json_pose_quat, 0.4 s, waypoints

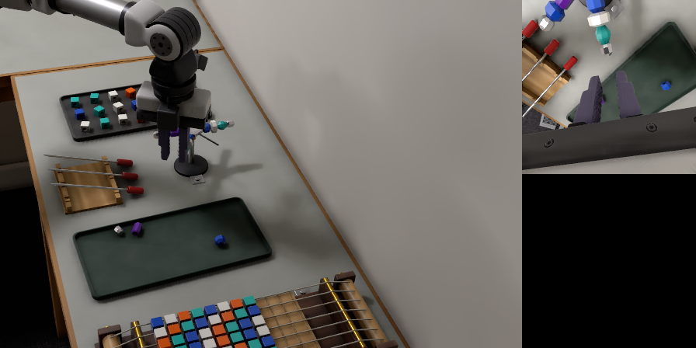R 727 -31 112, 1 0 -100, 77 -64 1, 19. Base. Camera 280 -969 930, 43 64 -64, 86 -50 7
{"arm": {"position": [0.727, -0.031, 0.112], "rotation": [0.003, 0.906, 0.423, 0.003], "gripper": 0.019}, "base": [0.000, 0.000, 0.000]}

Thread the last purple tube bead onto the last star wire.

{"arm": {"position": [0.641, -0.076, 0.048], "rotation": [0.005, 0.903, 0.429, 0.000]}}
